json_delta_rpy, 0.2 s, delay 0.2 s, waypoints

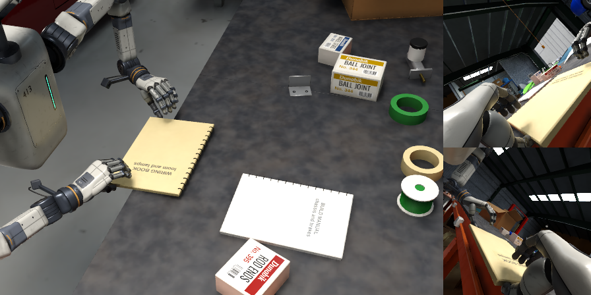R 256 21 28, 33 67 -67, 32 59 74, 41, tips 16 14 125, 21 70 125, 4 70 125, -12 71 122, -28 73 109. L 276 305 35, 61 -43 -66, -53 40 -75, 49, tips 17 -14 124, 21 -78 125, 4 -77 125, -13 -78 121, -27 -80 109. Camera 859 -894 1066, -24 71 -67, 96 29 -3

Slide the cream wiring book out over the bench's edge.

{"right": {"position": {"x": -7.1, "y": -4.3, "z": 2.0}, "rotation": {"roll": 0.9, "pitch": 0.2, "yaw": 0.2}, "grip": 0.27, "thumb": {"thumb_x": 4.6, "thumb_y": 15.7, "thumb_z": -1.6}, "index": {"index_x": 0.0, "index_y": 0.2, "index_z": 0.0}, "middle": {"middle_x": 0.0, "middle_y": 0.1, "middle_z": 0.2}, "ring": {"ring_x": 0.0, "ring_y": -0.5, "ring_z": 0.0}, "little": {"little_x": 0.1, "little_y": -0.1, "little_z": 0.0}}, "left": {"position": {"x": -6.7, "y": -12.5, "z": 0.0}, "rotation": {"roll": -1.2, "pitch": 0.1, "yaw": -0.5}, "grip": 0.35, "thumb": {"thumb_x": 13.7, "thumb_y": -5.6, "thumb_z": -0.1}, "index": {"index_x": 0.0, "index_y": 0.4, "index_z": -0.8}, "middle": {"middle_x": 0.0, "middle_y": 0.2, "middle_z": 0.5}, "ring": {"ring_x": 0.0, "ring_y": 0.6, "ring_z": 0.0}, "little": {"little_x": -0.1, "little_y": 0.0, "little_z": 0.0}}}
